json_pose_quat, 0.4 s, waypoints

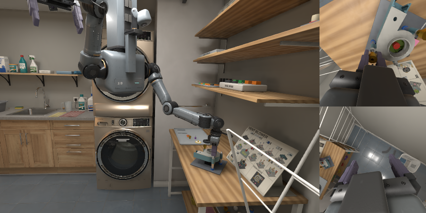R 508 -500 1645, 43 0 -90, 0 -100 0, 94. L 586 322 1021, 0 0 -100, -34 94 0, 25. Base. Camera 1054 -633 1515, -71 68 -19, 69 72 3
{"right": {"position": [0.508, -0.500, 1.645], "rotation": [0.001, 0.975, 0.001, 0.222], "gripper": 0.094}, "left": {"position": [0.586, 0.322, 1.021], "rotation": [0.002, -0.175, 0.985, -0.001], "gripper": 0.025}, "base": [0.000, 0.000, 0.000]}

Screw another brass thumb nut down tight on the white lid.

{"left": {"position": [0.585, 0.321, 1.016], "gripper": 0.000}}
